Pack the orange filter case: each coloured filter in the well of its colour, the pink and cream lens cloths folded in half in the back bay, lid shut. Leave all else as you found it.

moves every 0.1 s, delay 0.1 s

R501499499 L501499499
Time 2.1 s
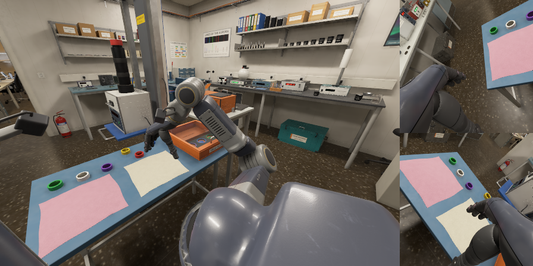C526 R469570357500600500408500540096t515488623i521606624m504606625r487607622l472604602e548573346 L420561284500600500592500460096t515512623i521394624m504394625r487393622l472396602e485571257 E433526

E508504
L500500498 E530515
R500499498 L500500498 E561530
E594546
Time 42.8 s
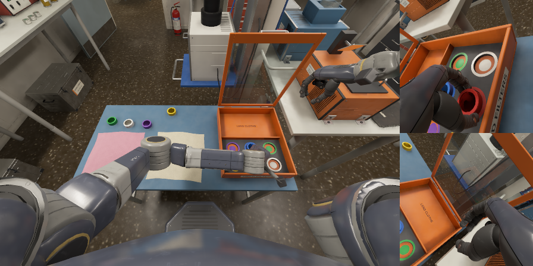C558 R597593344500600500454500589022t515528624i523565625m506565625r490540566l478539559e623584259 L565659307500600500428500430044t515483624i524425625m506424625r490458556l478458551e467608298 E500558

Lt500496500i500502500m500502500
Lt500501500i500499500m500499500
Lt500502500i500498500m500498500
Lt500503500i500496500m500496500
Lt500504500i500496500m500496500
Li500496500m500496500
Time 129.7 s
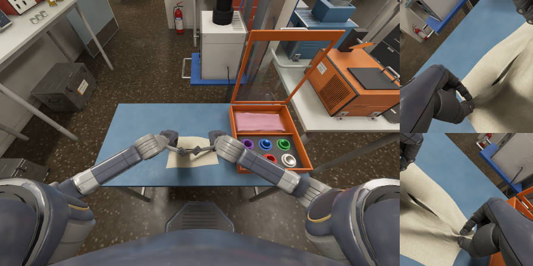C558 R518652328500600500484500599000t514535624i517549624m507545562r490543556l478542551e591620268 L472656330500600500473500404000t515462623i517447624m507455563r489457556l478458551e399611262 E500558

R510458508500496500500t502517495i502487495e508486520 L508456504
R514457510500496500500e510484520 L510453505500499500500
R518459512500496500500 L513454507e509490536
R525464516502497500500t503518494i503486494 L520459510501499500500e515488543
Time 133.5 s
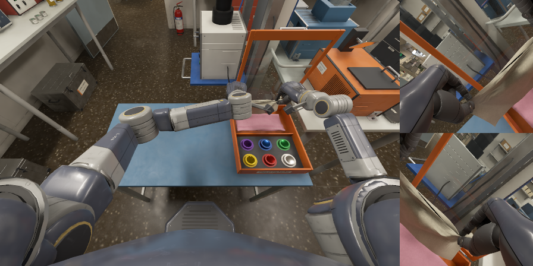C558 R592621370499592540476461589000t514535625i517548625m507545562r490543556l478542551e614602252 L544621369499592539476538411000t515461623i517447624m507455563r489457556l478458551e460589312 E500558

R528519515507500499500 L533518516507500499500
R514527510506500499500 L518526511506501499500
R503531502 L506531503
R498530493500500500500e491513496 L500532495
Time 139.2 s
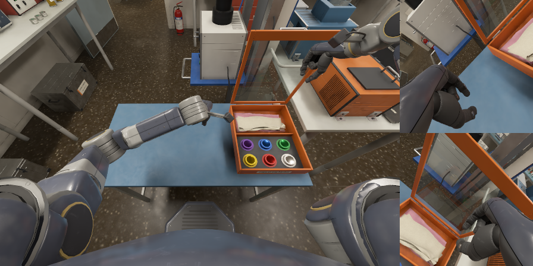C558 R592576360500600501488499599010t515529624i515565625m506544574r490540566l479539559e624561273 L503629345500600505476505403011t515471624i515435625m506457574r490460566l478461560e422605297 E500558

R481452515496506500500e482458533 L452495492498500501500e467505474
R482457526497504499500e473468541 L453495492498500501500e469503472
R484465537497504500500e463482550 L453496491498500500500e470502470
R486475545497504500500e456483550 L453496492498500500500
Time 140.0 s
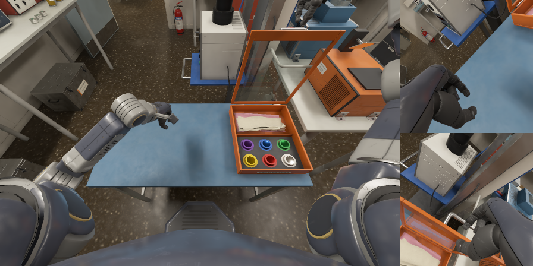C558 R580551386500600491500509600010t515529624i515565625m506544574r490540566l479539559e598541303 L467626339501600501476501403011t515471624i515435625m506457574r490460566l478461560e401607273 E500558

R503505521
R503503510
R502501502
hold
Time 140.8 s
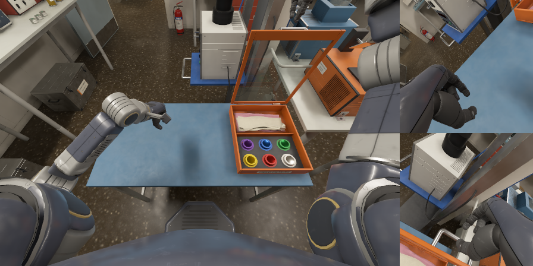C558 R581552396500600492500508600010t515529624i515565625m506544574r490540566l479539559e589539308 L463625339500600500476500403011t515471624i515435625m506457574r490460566l478461560e399607271 E500558

R500500498
L500500499
hold
hold
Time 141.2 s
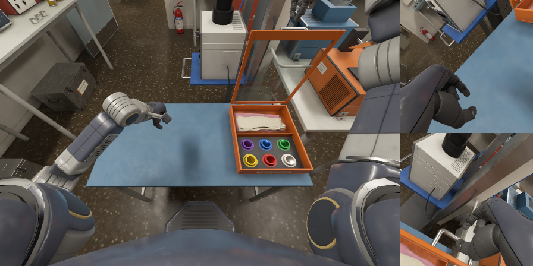C558 R581552396500600492500508600010t515529624i515565625m506544574r490540566l479539559e589539308 L463625339500600500476500403011t515471624i515435625m506457574r490460566l478461560e399607271 E500558

R499506497
R500514497
R501521497
R500524496
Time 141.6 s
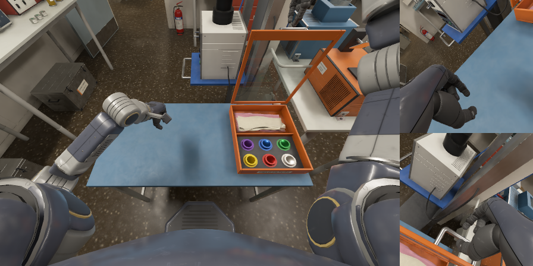C558 R581558395501600492500508600010t515529624i515565625m506544574r490540566l479539559e593544307 L463625339500600500476500403011t515471624i515435625m506457574r490460566l478461560e399607271 E500558

R500521496
R500516497
R500509498
hold
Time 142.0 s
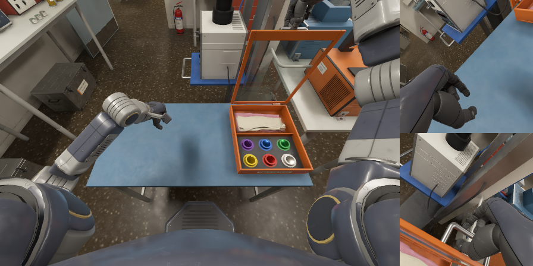C558 R581565395500600492500508600009t515530624i515565625m506544574r490540566l479539559e596549306 L463625339500600500476500403011t515471624i515435625m506457574r490460566l478461560e399607271 E500558

hold
R499499498
R499499497t500503501i500496500
R499499490i500495500
R500499482t500504500i500495500e513504492
R500499475e518507487
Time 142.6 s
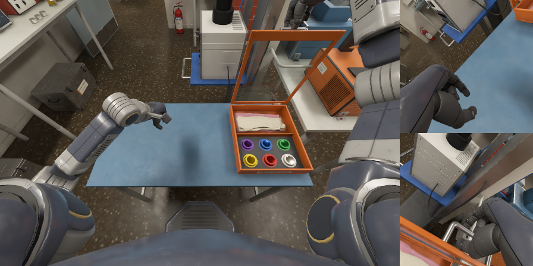C558 R581565393501600492500508600005t515532625i515562626m506544574r490540566l479539559e597550305 L463625339500600500476500403011t515471624i515435625m506457574r490460566l478461560e399607271 E500558

R501500468t500508498i501493498m500500499r500500499l500500499e521511484
R500502461t501513496i502487496m500500497r500500497l500500497e523513481
R500505456t502516494i503484494l501500497e524514478
R500508454499500501500t501508497i502491497m500500497r500500497
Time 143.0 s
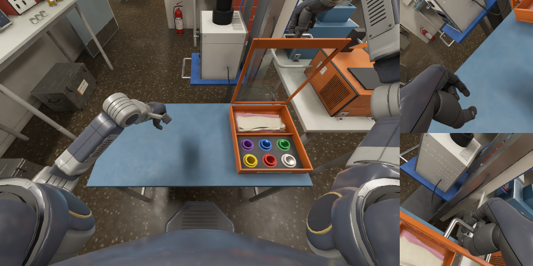C558 R581567378501600492500508600000t515542622i517553624m506544572r490540564l479539557e610557295 L463625339500600500476500403011t515471624i515435625m506457574r490460566l478461560e399607271 E500558

R500509455i501493497m500500497r500500497l501501498
R499512456t500494502i499505502m500500503r500500502l500500502
R499514457m500499504r500500502l500500502e515519476
R500516458499500500500t500495502e515516473
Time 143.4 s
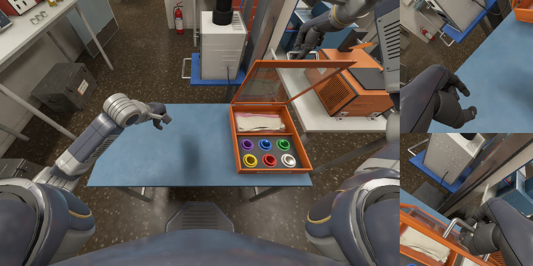C558 R581572359500600492500508600000t515540623i516555625m506543572r490540564l479539557e618566284 L463626339500600500476500403011t515471624i515435625m506457574r490460566l478461560e399607271 E500558

R500519459498500500500m500500502r500500502l500500502e515508470
R499522460497500500500e515508467
R499523461497500500500e513507466
R499525463497500500500e510508467
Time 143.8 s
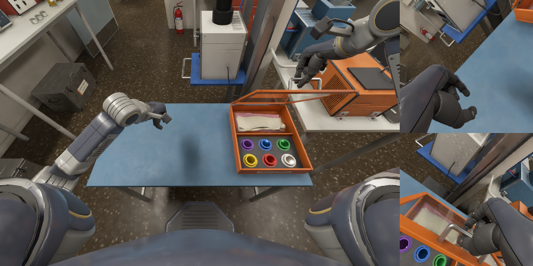C558 R581579343500599490500510599000t515536625i516558626m506543574r490540566l479539559e623569273 L463625339500600500476500403011t515471624i515435625m506457574r490460566l478461560e399607271 E500558

R500527464497500500500e507514467
R500530466497500500500e503521469
R499531468497499500500e500523470
R499532471496500500500
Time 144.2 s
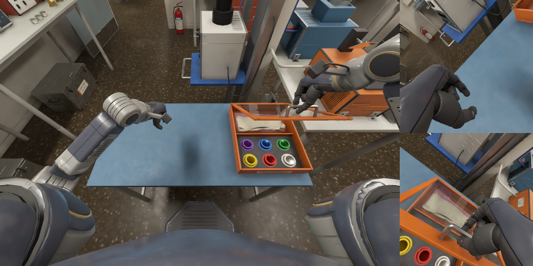C558 R581593326500599486501514599000t515535625i516558626m506543575r490540566l479539559e626578254 L463625339500600500476500403011t515471624i515435625m506457574r490460566l478461560e399607272 E500558

R500533472495500500500
R500535474494500500500t500502499
R499537476494500500500t499502499
R499538479495500500500e490520473
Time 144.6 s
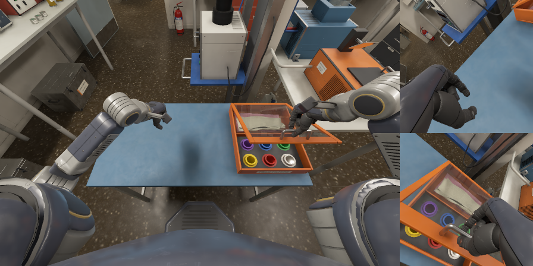C558 R581607315500598479500521598000t515535625i516558626m506543575r490540566l479539559e624587245 L463625339500600500476500403011t515471624i515435625m506457574r490460566l478461560e399607272 E500558

R500538481495500500500
R500539483495500500500t500503499
R500540486496500500500
R500534489497500500500
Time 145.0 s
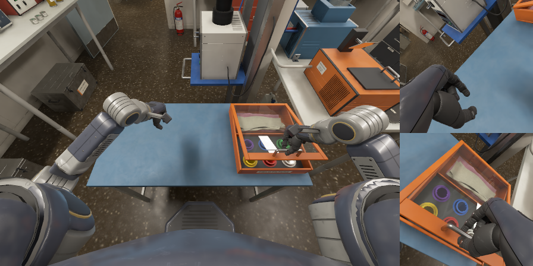C558 R580627306500596471500529596001t514535624i516558626m506543575r490540566l479539559e617598231 L463625339500600500476500403011t515471624i515435625m506457574r490460566l478461560e399607272 E500558

R499527492497500500500
R499520495498500499500t500499501e497503494
R500516497498500499500
R501516498498500500500i500498499
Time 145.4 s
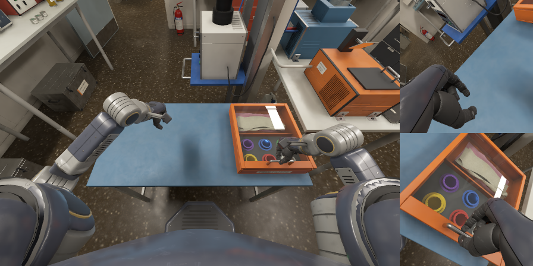C558 R580638303500594467500533594000t514536624i516559626m506543575r490540566l479539559e614600227 L463625339500600500476500403011t515471624i515435625m506457574r490460566l478461560e399607272 E500558

R500515500
R500513500
R500511500
R499511500i500502501
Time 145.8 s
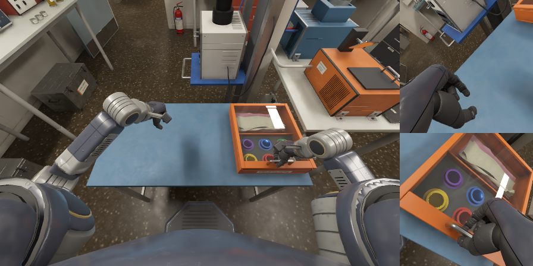C558 R581643303500594466500534594000t515535625i516556625m506543575r490540566l479539559e613601226 L463625339500600500476500403011t515471624i515435625m506457574r490460566l478461560e399607272 E500558

R499510499t501502499
R500507499i499504502
Rt501504499i499505502
Ri499507502
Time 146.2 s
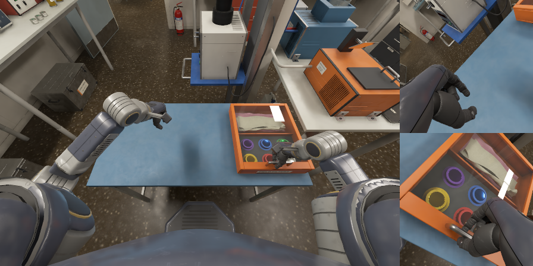C558 R581646304500594466500534594000t515533625i517553624m506543575r490540566l479539559e612602226 L463625339500600500476500403011t515471624i515435625m506457574r490460566l478461560e399607272 E500558

Rt501505499i499508502
R500503499t501501499i498513502
R500502499t501492499i497524502
R500500500t501489498i497527501
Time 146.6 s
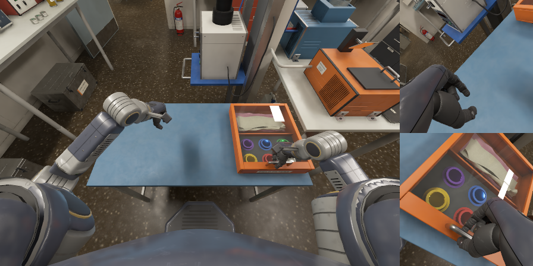C558 R581646303500594466500534594002t515532624i517555623m506543575r490540566l479539559e612602226 L463625340500600500476500403011t515471624i515435625m506457574r490460566l478461560e399607272 E500558

R500498501t500490499i497529501
R500499501t500495500i498527501
R500499500i499516501
R500497501t500500501
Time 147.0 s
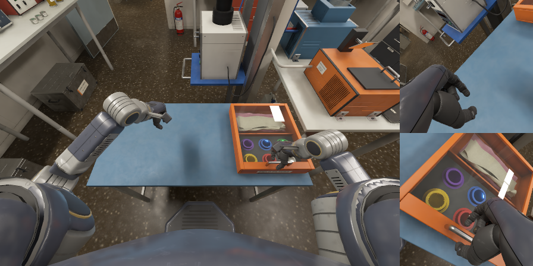C558 R580645304500594466500534594021t515523624i515574624m507543575r490540566l479539559e613602227 L463625340500600500476500403011t515471624i515435625m506457574r490460566l478461560e399607272 E500558

R500493503i499509502
R501487504i499505501
R501479506i500494501
R502474507i501489500
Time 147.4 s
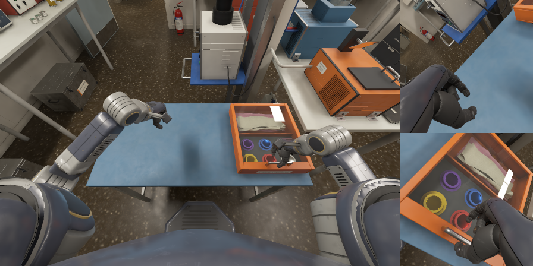C558 R581641305500594466500534594025t515523624i514583626m506543575r490540566l479539559e614602229 L463625339500600500476500403011t515471624i515435625m506457574r490460566l478461560e399607272 E500558

R508473507i501489500
R514472507
R521471507e512481508
R526471506
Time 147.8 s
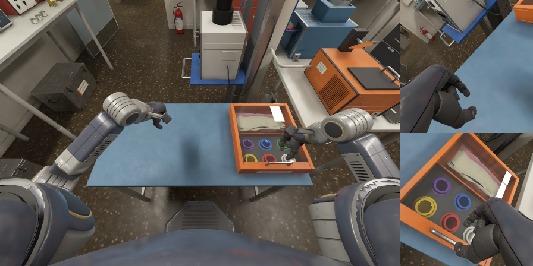C558 R587627309500594466500534594019t515523624i515571626m507543575r490540566l479539559e619595236 L463625339500600500476500403011t515471624i515435625m506457574r490460566l478461560e399607272 E500558

R527471505
R526471505
R522475505
R517481504
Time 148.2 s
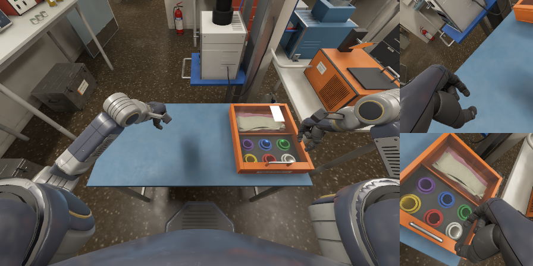C558 R598616312500594466500534594019t515523624i515571626m507543575r490540566l479539559e623588237 L463625339500600500476500403011t515471624i515435625m506457574r490460566l478461560e399607272 E500558

R509489502
hold
hold
hold
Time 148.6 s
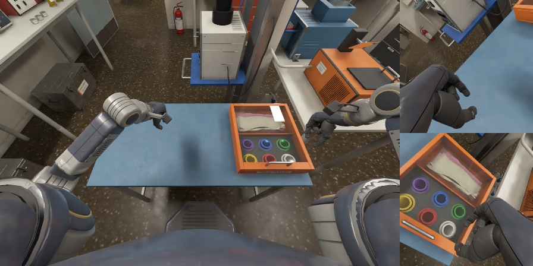C558 R600613313500594466500534594019t515523624i515571626m507543575r490540566l479539559e624586238 L463625339500600500476500403011t515471624i515435625m506457574r490460566l478461560e399607272 E500558

hold
hold
hold
hold
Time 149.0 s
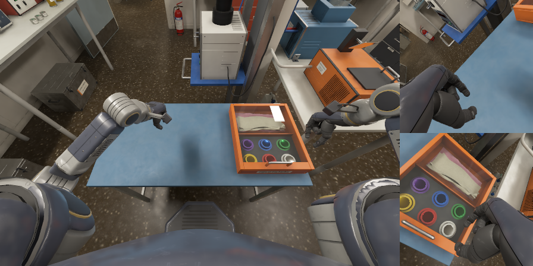C558 R600613313500594466500534594019t515523624i515571626m507543575r490540566l479539559e624586238 L463625339500600500476500403011t515471624i515435625m506457574r490460566l478461560e399607272 E500558

hold
hold
hold
hold
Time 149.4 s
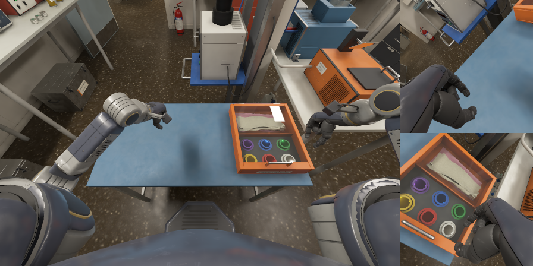C558 R600613313500594466500534594019t515523624i515571626m507543575r490540566l479539559e624586238 L463625339500600500476500403011t515471624i515435625m506457574r490460566l478461560e399607272 E500558

done
